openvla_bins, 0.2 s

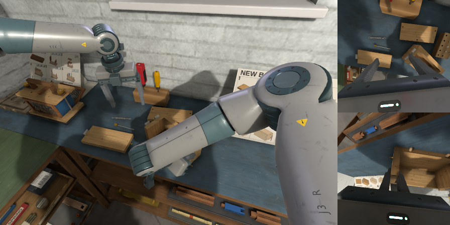R 80 158 642, 55 15 82, -68 -49 54, 19. L -165 -41 678, 8 66 75, 100 -9 -2, 109. Base. Camera 636, -4 -71 -70

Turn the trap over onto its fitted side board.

127 118 118 124 125 131 0 154 117 139 122 93 89 218 128 128 128
